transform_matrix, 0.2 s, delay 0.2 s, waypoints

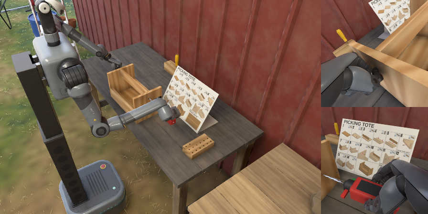R 543 -275 955, -5 51 -86, 99 10 0, 35, tips 17 20 124, 26 71 125, 6 72 124, -15 72 120. L 471 348 936, -9 -23 -97, -94 34 1, 0, tips 37 -65 101, 25 -45 63, 6 -41 65, -13 -38 59. Base. Camera -82 -1274 2048, 37 66 -66, 86 -51 -1
right matrix: -0.090 0.995 -0.053 0.543 0.852 0.105 0.512 -0.275 0.515 0.001 -0.857 0.955; gripper: 0.035; thumb: 0.017 0.020 0.124; index: 0.026 0.071 0.125; middle: 0.006 0.072 0.124; ring: -0.015 0.072 0.120
left matrix: -0.326 -0.941 -0.089 0.471 -0.912 0.338 -0.231 0.348 0.247 0.006 -0.969 0.936; gripper: 0.000; thumb: 0.037 -0.065 0.101; index: 0.025 -0.045 0.063; middle: 0.006 -0.041 0.065; ring: -0.013 -0.038 0.059
base: 0.000 0.000 0.000

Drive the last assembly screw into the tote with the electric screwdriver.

right matrix: -0.092 0.994 -0.052 0.541 0.857 0.106 0.505 -0.274 0.508 0.002 -0.861 0.954; gripper: 0.020; thumb: 0.024 0.072 0.098; index: 0.024 0.040 0.113; middle: 0.006 0.053 0.118; ring: -0.017 0.066 0.119
left matrix: -0.327 -0.941 -0.089 0.471 -0.913 0.338 -0.230 0.347 0.246 0.006 -0.969 0.937; gripper: 0.001; thumb: 0.036 -0.068 0.100; middle: 0.006 -0.041 0.064
